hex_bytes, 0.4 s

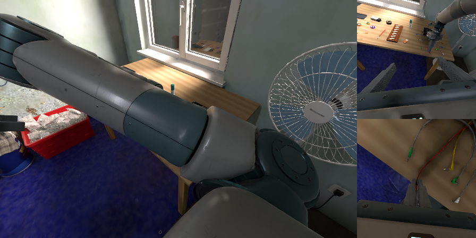R -134 548 458, -13 99 -12, 97 9 -24, 6. L -470 290 301, 59 57 57, 79 -30 -53, 128. Camera 585, 0 67 74, 100 0 0

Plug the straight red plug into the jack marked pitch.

9199205D58FB8FB73EFF57FD8007FC800800800000
